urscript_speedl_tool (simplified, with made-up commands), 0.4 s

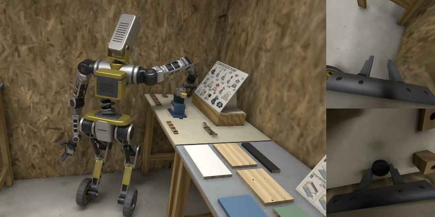R 280 629 1997, -5 98 20, -96 0 -27, 47. L -667 1139 1621, -50 86 -13, -39 -8 92, 40. Base. Camera 1448, 4 36 93, 99 -11 0

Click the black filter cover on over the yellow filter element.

right: speedl(in_tool([0.021, 0.026, -0.178, -0.02, 0.00, -0.13]), a=5)
right: rq_move(170)
left: speedl(in_tool([0.000, 0.000, 0.000, 0.00, 0.00, 0.00]), a=5)
left: rq_move(163)
set_base([0.000, 0.000, 0.000])
